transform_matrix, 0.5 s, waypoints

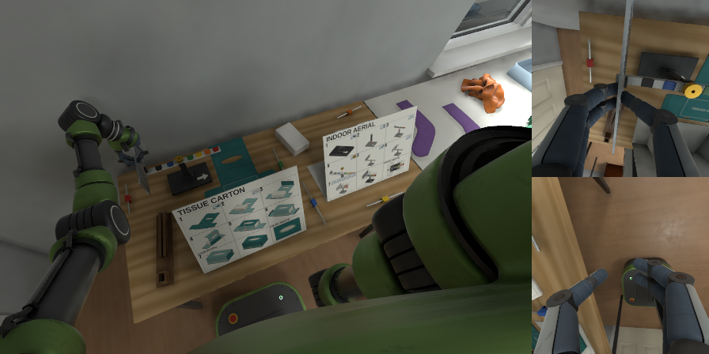R 141 -532 835, 12 0 -99, -99 0 -12, 36, tips 0 -27 145, 12 26 147, -12 26 146. L 716 228 989, 0 10 -99, 3 -99 -10, 0, tips 0 6 144, 12 -8 146, -12 -8 146. Base. Camera 96 -25 1708, 47 -18 -87, -36 -93 0
right matrix: 0.000 -0.993 0.121 0.141 -1.000 0.000 0.003 -0.532 -0.003 -0.121 -0.993 0.835; gripper: 0.036; thumb: 0.000 -0.027 0.145; index: 0.012 0.026 0.147; middle: -0.012 0.026 0.146
left matrix: 0.999 0.035 0.001 0.716 0.034 -0.994 0.104 0.228 0.005 -0.104 -0.995 0.989; gripper: 0.000; thumb: 0.000 0.006 0.144; index: 0.012 -0.008 0.146; middle: -0.012 -0.008 0.146
base: 0.000 0.000 0.000

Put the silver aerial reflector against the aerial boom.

right matrix: 0.000 -0.993 0.120 0.141 -1.000 0.000 0.003 -0.532 -0.003 -0.120 -0.993 0.835; index: 0.012 0.025 0.147; middle: -0.012 0.027 0.147
left matrix: 0.999 0.035 0.003 0.716 0.035 -0.994 0.104 0.228 0.007 -0.104 -0.995 0.981; gripper: 0.001; thumb: 0.000 -0.024 0.123; index: 0.012 0.022 0.128; middle: -0.012 0.021 0.128
